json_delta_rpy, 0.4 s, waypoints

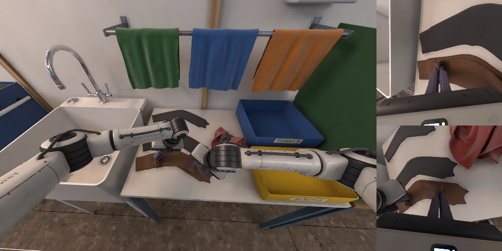R 421 -39 849, 40 23 -89, -49 -76 -42, 5. L 482 152 808, 9 46 -88, 25 -87 -43, 5. Base. Head 0 45. Camera 151 0 1360, 71 0 -71, 0 -100 0

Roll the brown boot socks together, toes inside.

{"right": {"position": {"x": 0.3, "y": 0.0, "z": 0.0}, "grip": 0.05}, "left": {"position": {"x": 3.2, "y": -10.9, "z": -3.5}, "rotation": {"roll": -0.5, "pitch": 0.0, "yaw": 0.0}, "grip": 0.05}, "base": {"forward": -0.1, "left": 0.0, "turn_left": 0.0}, "head": {"pan": 0.1, "tilt": 0.0}}
